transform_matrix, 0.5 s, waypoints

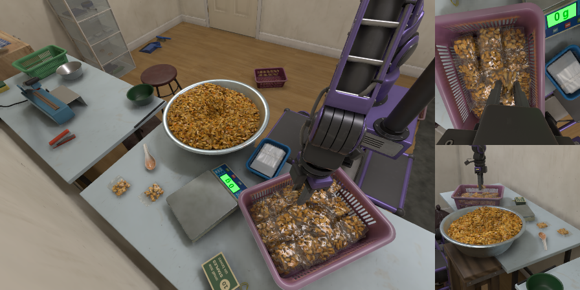R 48 473 855, 0 1 -100, 70 -72 0, 21. Camera 55 752 1356, 41 -47 -78, -81 -58 -7
matrix: 0.716 0.698 0.002 0.048 0.698 -0.716 0.008 0.473 0.007 -0.004 -1.000 0.855; gripper: 0.021

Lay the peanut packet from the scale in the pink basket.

matrix: 0.645 0.764 -0.004 -0.036 0.764 -0.645 0.001 0.428 -0.002 -0.004 -1.000 0.813
